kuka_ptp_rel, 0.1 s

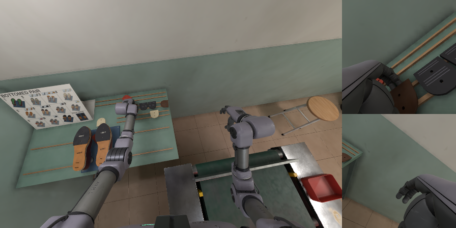R joints 1 16 134 13 -97 11, 430 -310 1057, 0 0 -100, 100 0 0, 71, tips 15 4 125, 24 89 125, 5 89 125, -11 40 66, -27 38 59. L joints 31 1 45 -6 -40 11, 645 289 817, 0 0 -100, -99 -13 0, 60, tips 14 -9 124, 24 -84 125, 5 -85 125, -11 -40 61, -27 -37 55. Torso joints 563. Base. Camera 218 -2 1652, 39 -2 -92, -4 -100 0

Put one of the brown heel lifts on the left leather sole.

L: PTP_REL {A1 -0.38, A2 0.01, A3 0.82, A4 0.07, A5 -0.45, A6 -0.08}
L: GRIP(45.5)
